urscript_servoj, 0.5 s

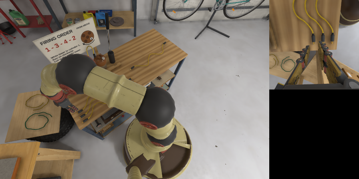R joints -31 16 51 72 0 41 -58, 539 309 118, 0 0 -100, -100 0 0, 26. Torso joints 267. Base. Camera 29 156 959, 37 -30 -88, -62 -79 1
servoj([-0.5462, 0.2815, 0.8884, 1.2504, -0.0035, 0.7133, -1.0205])
rq_move(204)
set_torso([0.267])
set_base([0.000, 0.000, 0.0000])

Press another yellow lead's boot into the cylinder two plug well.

servoj([-0.5169, 0.3259, 0.9206, 1.2423, 0.0265, 0.6342, -1.0938])
